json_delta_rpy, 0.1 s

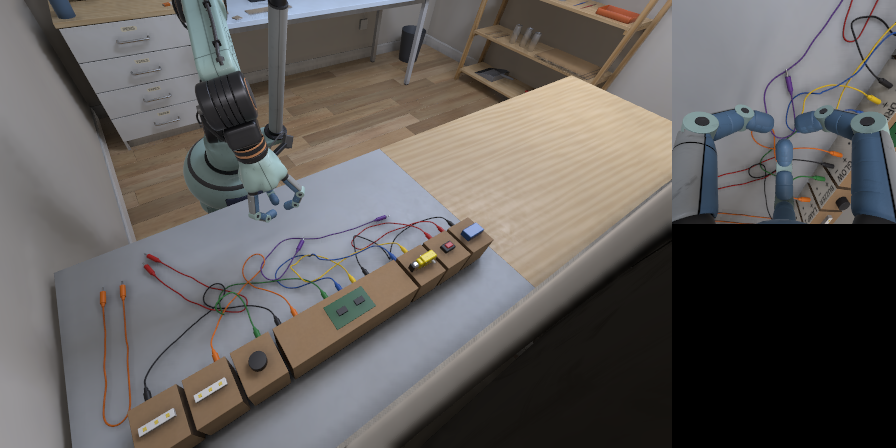R 460 -28 132, 14 19 -97, 99 -8 13, 24, tips 0 -20 132, 17 10 132, -17 10 133. Base. Camera 885 -189 636, -50 38 -78, 54 84 6

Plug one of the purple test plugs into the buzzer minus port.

{"arm": {"position": {"x": 3.5, "y": 0.1, "z": -2.0}, "rotation": {"roll": 0.2, "pitch": 0.1, "yaw": 1.5}}}
